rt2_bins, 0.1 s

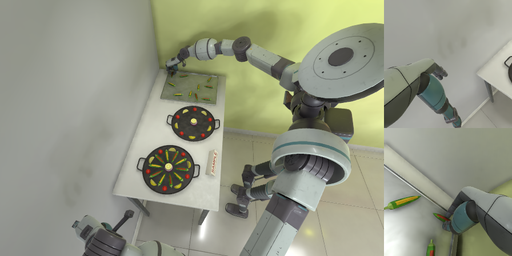R 947 -535 886, 7 -12 -99, 97 25 4, 3, tips 21 41 154, 24 75 155, 9 54 92. L 638 659 1150, 0 0 -100, -100 0 0, 119, tips 21 13 152, 30 -130 154, 6 -130 154. Base. Camera 333 611 1925, 19 -54 -82, -93 -37 3

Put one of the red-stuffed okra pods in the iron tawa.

0 128 128 133 128 128 128 255 128 128 128 128 128 128 128 128 127 128 128 128 128 128 128 0 128 128 128 128 128 128 128 128 128 128 128 128
